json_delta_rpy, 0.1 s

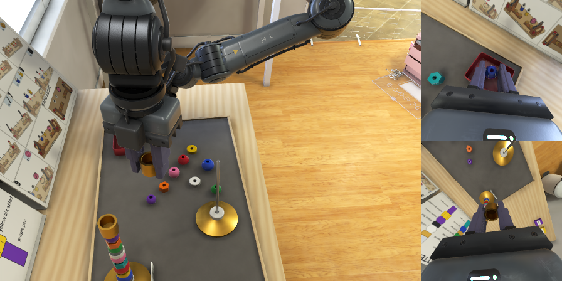R 572 -212 285, 0 0 -100, 67 74 0, 29. L 236 -193 40, 7 -78 -62, -100 -9 0, 29. Base. Camera 973 -292 738, -64 29 -71, 41 91 0

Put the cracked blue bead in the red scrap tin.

{"right": {"grip": 0.00}, "left": {"position": {"x": -0.3, "y": -0.3, "z": -0.7}, "rotation": {"roll": 0.2, "pitch": 0.1, "yaw": 0.0}, "grip": 0.47}}
